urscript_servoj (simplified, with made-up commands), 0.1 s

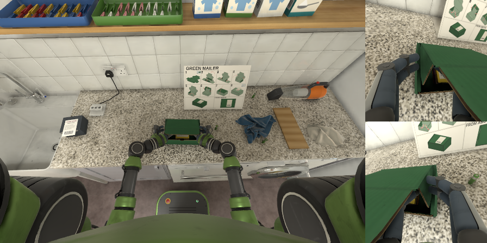R joints -3 -21 108 69 -54 41, 495 -96 117, 81 20 -55, 13 -98 -16, 0, tips 0 -6 143, 12 7 145, -12 10 145. L joints -2 -20 107 70 -55 40, 497 98 117, 81 -21 -55, -14 -98 17, 26, tips 0 22 145, 12 -22 146, -12 -22 146. Torso joints 816. Base. Head 0 60. Camera 97 0 895, 50 0 -87, 0 -100 0
right: servoj([-0.0453, -0.3579, 1.8797, 1.2054, -0.9464, 0.7088])
right: rq_move(255)
right: set_thumb([0.000, -0.006, 0.143])
right: set_index([0.012, 0.007, 0.145])
right: set_middle([-0.012, 0.010, 0.145])
left: servoj([-0.0315, -0.3530, 1.8725, 1.2146, -0.9601, 0.6969])
left: rq_move(202)
left: set_thumb([0.000, 0.022, 0.145])
left: set_index([0.012, -0.022, 0.146])
left: set_middle([-0.012, -0.022, 0.146])
set_torso([0.816])
set_base([0.000, 0.000, 0.0000])
set_head([-0.0010, 1.0456])

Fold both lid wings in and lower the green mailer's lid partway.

right: servoj([-0.0424, -0.3533, 1.8729, 1.1999, -0.9581, 0.7116])
right: set_thumb([0.000, 0.011, 0.133])
right: set_index([0.012, -0.010, 0.137])
right: set_middle([-0.012, -0.001, 0.139])
left: servoj([-0.0278, -0.3660, 1.8901, 1.2122, -0.9653, 0.7005])
left: rq_move(197)
left: set_thumb([0.000, 0.023, 0.145])
left: set_index([0.012, -0.023, 0.146])
left: set_middle([-0.012, -0.022, 0.147])
set_base([0.000, 0.000, 0.0003])
